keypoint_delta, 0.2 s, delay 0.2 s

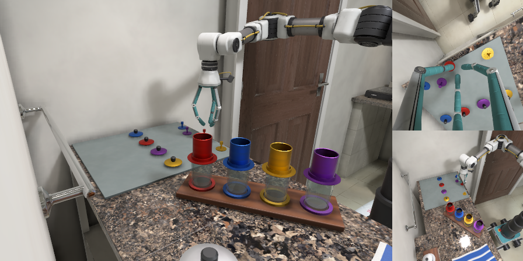R 51 324 946, 0 100 0, -41 0 -91, 23, tips 0 -18 199, 15 9 200, -15 9 200. Base. Camera 1310, 0 35 94, 100 -1 0

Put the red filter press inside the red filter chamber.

R486509527501499506497499498t500500500i500500500m500500500 B500500500
